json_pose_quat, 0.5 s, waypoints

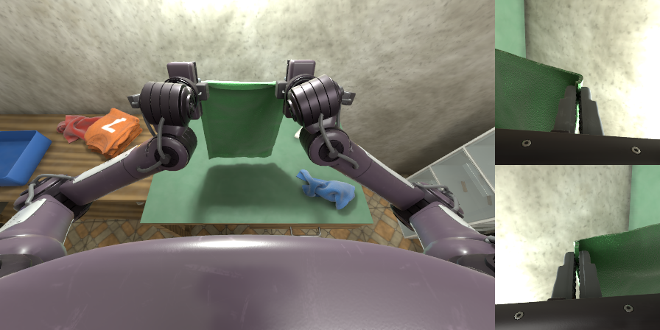R 544 -107 420, 88 0 -47, -47 0 -88, 4. L 542 131 418, 88 1 -47, 47 1 88, 4. Base. Head 0 60. Camera 122 0 730, 50 0 -87, 0 -100 0
{"right": {"position": [0.544, -0.107, 0.420], "rotation": [0.364, -0.608, 0.605, -0.362], "gripper": 0.004}, "left": {"position": [0.542, 0.131, 0.418], "rotation": [0.364, 0.601, 0.611, 0.365], "gripper": 0.004}, "base": [0.000, 0.000, 0.000], "head": [-0.002, 1.048]}

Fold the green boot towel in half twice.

{"right": {"rotation": [0.364, -0.608, 0.605, -0.363], "gripper": 0.000}, "left": {"rotation": [0.365, 0.600, 0.611, 0.366], "gripper": 0.002}, "head": [-0.003, 1.048]}
